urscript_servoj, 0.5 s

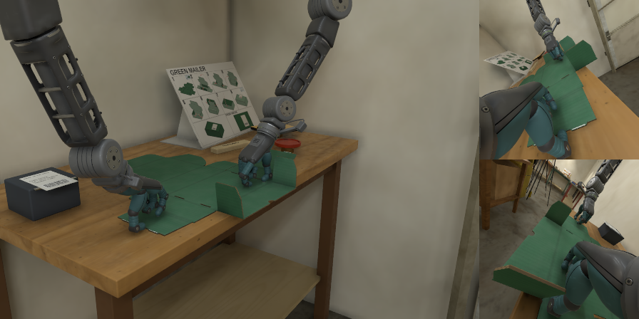R joints -31 31 -60 82 -2 -5 -19, -63 -73 -1, 0 0 -100, 16 99 0, 25, tips 17 19 106, 16 74 107, 6 44 74, -10 40 66. L joints -14 54 -78 76 12 24 -12, -10 264 1, 3 -13 -99, -16 98 -13, 28, tips 16 -16 107, 16 -75 108, 6 -44 74, -10 -40 66. Torso joints 736. Base. Camera -665 870 419, 55 -78 -30, -82 -57 1
servoj([-0.5457, 0.5449, -1.0427, 1.4333, -0.0413, -0.0959, -0.3258]) # right
rq_move(189) # right
set_thumb([0.017, 0.019, 0.106]) # right
set_index([0.016, 0.074, 0.107]) # right
set_middle([0.006, 0.044, 0.074]) # right
set_ring([-0.010, 0.040, 0.066]) # right
servoj([-0.2375, 0.9413, -1.3655, 1.3280, 0.2039, 0.4177, -0.2111]) # left
rq_move(180) # left
set_thumb([0.016, -0.016, 0.107]) # left
set_index([0.016, -0.075, 0.108]) # left
set_middle([0.006, -0.044, 0.074]) # left
set_ring([-0.010, -0.040, 0.066]) # left
set_torso([0.736])
set_base([0.000, 0.000, 0.0000])

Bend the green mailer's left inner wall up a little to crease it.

servoj([-0.5405, 0.5267, -1.0356, 1.3936, -0.0454, -0.0853, -0.3278]) # right
rq_move(159) # right
set_thumb([0.020, 0.016, 0.108]) # right
set_index([0.013, 0.088, 0.112]) # right
set_ring([-0.010, 0.040, 0.067]) # right
servoj([-0.2058, 0.9571, -1.4270, 1.3177, 0.2239, 0.5858, -0.2123]) # left
rq_move(216) # left
set_thumb([0.018, -0.020, 0.106]) # left
set_middle([0.007, -0.044, 0.074]) # left
set_torso([0.735])
set_base([0.000, 0.000, 0.0004])
